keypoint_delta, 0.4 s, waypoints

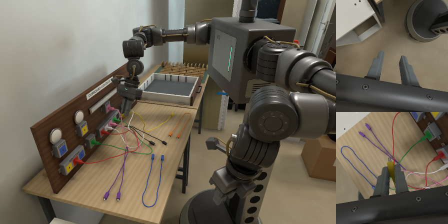R -196 490 874, -25 91 -33, -79 0 61, 12. L 144 471 397, -12 97 23, 87 0 49, 32. Base. Camera 1572, 0 49 87, 100 0 0

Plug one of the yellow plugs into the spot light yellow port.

R468517444448500542484500540 L500500500500500500500500500 B500500500
